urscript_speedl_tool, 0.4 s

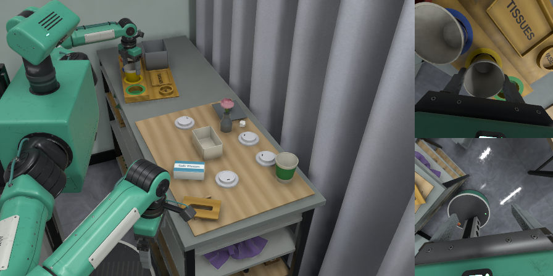R -120 820 621, -1 100 0, -19 0 -98, 110. L -348 993 1749, 0 100 0, 77 0 -64, 71. Base. Camera 1080, 0 63 78, 100 -1 0

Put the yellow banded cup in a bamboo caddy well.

speedl(in_tool([0.000, 0.000, 0.000, 0.00, 0.00, 0.00]), a=5) # right
rq_move(0) # right
speedl(in_tool([-0.001, 0.001, -0.008, 0.00, 0.00, 0.00]), a=5) # left
rq_move(58) # left
set_base([0.000, 0.000, 0.000])
